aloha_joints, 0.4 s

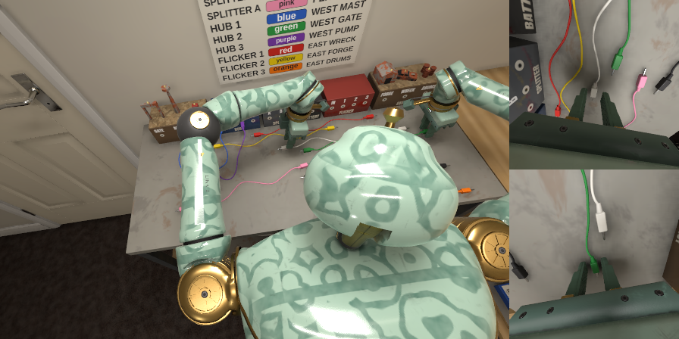R joints 130 70 -111 102 -128 111 -96, 536 -439 16, 0 -17 -99, 100 0 0, 26. L joints 129 4 -108 80 -105 106 -52, 562 12 41, 0 18 -98, -100 1 0, 26. Torso joints 127. Base. Camera 85 122 692, 51 2 -86, -13 -99 -9
[2.259, 0.069, -1.877, 1.403, -1.836, 1.854, -0.914, 0.24, 2.276, 1.218, -1.941, 1.777, -2.240, 1.942, -1.671, 0.24, 0.127, 0.000, 0.000, 0.000]

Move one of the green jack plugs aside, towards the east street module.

[2.259, 0.068, -1.877, 1.403, -1.836, 1.854, -0.914, 0.24, 2.270, 1.220, -1.939, 1.775, -2.238, 1.934, -1.669, 0.00, 0.127, 0.000, 0.000, 0.000]
